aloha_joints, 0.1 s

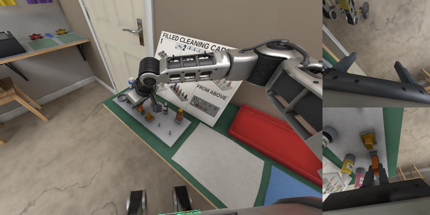R joints 89 15 -97 98 71 -64 44, 459 63 65, 30 30 -90, -69 72 1, 14. L joints -60 83 88 122 102 -115 27, 273 419 205, 0 0 -100, 0 100 0, 110. Torso joints 342. Base. Head -5 48. Camera 119 -7 414, 67 -6 -74, -9 -100 0
[-1.052, 1.442, 1.543, 2.127, 1.786, -2.015, 0.477, 1.00, 1.557, 0.266, -1.692, 1.714, 1.241, -1.112, 0.772, 0.13, 0.342, 0.000, 0.000, 0.000, -0.086, 0.837]

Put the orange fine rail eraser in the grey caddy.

[-1.052, 1.442, 1.542, 2.127, 1.786, -2.015, 0.477, 1.00, 1.549, 0.265, -1.697, 1.713, 1.231, -1.107, 0.774, 0.09, 0.342, 0.000, 0.000, 0.000, -0.087, 0.837]
